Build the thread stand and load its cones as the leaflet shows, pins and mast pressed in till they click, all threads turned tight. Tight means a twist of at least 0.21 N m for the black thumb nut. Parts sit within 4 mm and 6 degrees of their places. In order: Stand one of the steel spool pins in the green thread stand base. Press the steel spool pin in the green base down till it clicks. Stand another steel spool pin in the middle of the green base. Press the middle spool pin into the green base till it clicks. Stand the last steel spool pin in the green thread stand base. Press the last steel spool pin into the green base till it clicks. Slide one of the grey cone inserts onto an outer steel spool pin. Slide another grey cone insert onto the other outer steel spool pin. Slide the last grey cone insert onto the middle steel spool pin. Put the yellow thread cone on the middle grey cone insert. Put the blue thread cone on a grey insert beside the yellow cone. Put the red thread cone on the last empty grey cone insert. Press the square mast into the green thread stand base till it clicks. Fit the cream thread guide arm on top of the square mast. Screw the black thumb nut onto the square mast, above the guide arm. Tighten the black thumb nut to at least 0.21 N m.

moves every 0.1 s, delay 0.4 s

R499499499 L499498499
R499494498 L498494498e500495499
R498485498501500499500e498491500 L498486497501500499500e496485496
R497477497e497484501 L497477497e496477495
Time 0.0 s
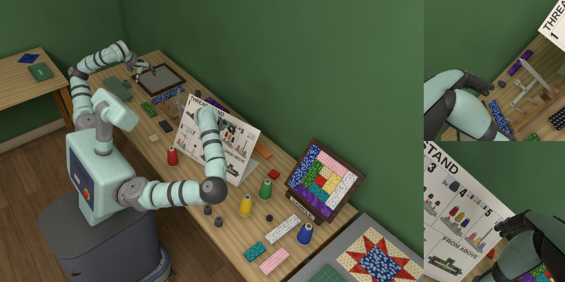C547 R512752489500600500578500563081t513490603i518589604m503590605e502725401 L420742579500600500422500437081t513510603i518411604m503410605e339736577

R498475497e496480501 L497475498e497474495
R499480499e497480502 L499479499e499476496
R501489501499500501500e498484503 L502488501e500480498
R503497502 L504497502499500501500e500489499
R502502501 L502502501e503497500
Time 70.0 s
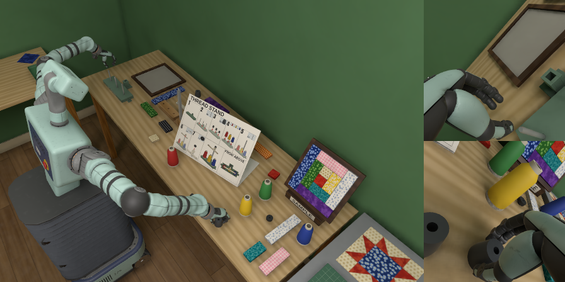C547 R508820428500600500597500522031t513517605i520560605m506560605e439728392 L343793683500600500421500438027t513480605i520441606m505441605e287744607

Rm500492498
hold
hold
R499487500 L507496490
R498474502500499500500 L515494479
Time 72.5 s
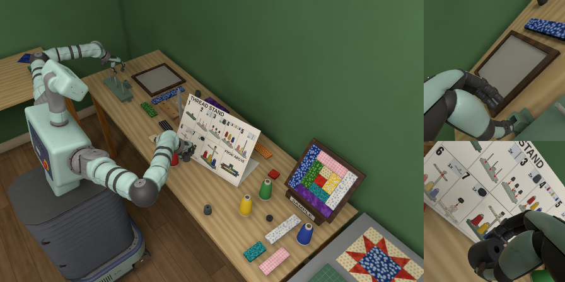C547 R469782494500600500568500573029t513519604i520560605m505560605e449728403 L362788660500600500421500438027t513480605i520441606m505441605e283736604

R471498545501490500500
R471500545501490500500
R471499545501490500500
R471498545501490500500
R472498545501490500500
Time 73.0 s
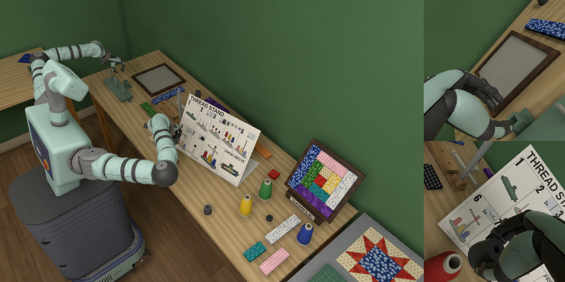C547 R455782517500600499554501584029t513519604i520560605m505560605e460731422 L362788660500600500421500438027t513480605i520441606m505441605e283736604

R472499544501490500500
R472499544501490500500
R472498545501490500500
R472498545501490500500
R472499544501490500500
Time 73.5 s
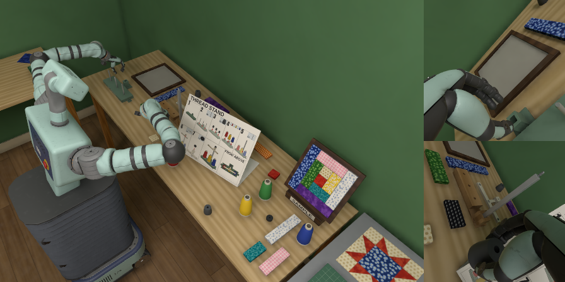C547 R438783545500600499536501593029t513519604i520560605m505560605e463734456 L362788660500600500421500438027t513480605i520441606m505441605e283736604

R473501544501490501500
R474505544501490501500
R476509541502491500500
R478511535502492500500
R484509526501493500500
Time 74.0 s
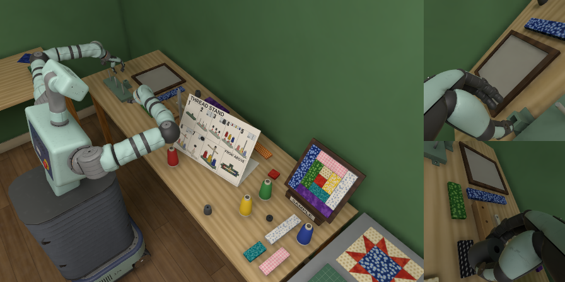C547 R422783570500600499518501598029t513519604i520560605m505560605e455736482 L362788660500600500421500438027t513480605i520441606m505441605e283735604

R490506517501495500500
R496502508e493510508
hold
hold
hold
